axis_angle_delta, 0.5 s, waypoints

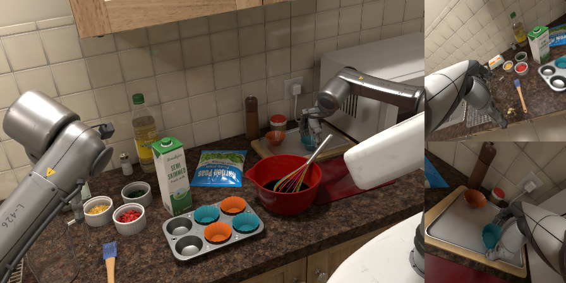R 750 -440 58, 0 0 -100, 95 -30 0, 68, tips 12 8 134, 26 92 135, 7 94 135, -11 44 67. L 543 340 311, 0 0 -100, -100 0 0, 104, tips 9 10 133, 25 -112 135, 7 -113 135, -11 -113 131. Base. Camera -110 371 735, 78 -39 -49, -50 -86 -10

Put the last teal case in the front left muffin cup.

right position: -0.3 0.8 5.1; rotation: 0.63 0.78 0.03 0.4; gripper: 5.3; thumb: 0.1 0.3 0.0; index: 0.0 0.0 0.0; middle: 0.0 -0.1 -0.1; ring: 0.0 0.0 0.0
left position: 0.0 0.0 0.0
base: 0.0 0.0 0.0
